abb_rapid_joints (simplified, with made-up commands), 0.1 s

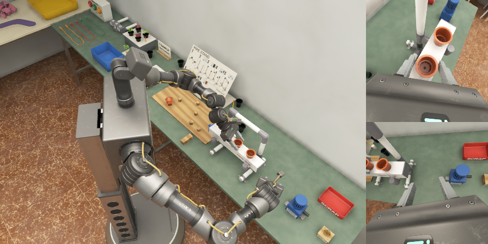R joints 60 42 -63 83 -48 -8 -114, 673 -222 1016, 48 53 -70, 74 -67 1, 60. L joints 54 28 -71 99 -44 -41 -95, 594 59 967, 53 -42 -73, -64 -77 -2, 60. Torso joints 867. Base. Camera 149 -856 2294, 10 64 -76, 99 -15 0
T_ROB_R: MoveAbsJ [59.8,41.9,-62.9,83.2,-48.3,-8.2,-114.1], v10, fine, tool0;
T_ROB_R: g_MoveTo 59.7;
T_ROB_L: MoveAbsJ [54.2,27.9,-71.0,99.0,-43.7,-40.9,-95.0], v10, fine, tool0;
T_ROB_L: g_MoveTo 59.5;
Set_torso [867.4];
Set_base [0.0,0.0,0.0];

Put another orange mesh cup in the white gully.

T_ROB_R: MoveAbsJ [59.8,42.0,-62.9,83.3,-48.3,-8.2,-114.0], v10, fine, tool0;
T_ROB_L: g_MoveTo 66.3;
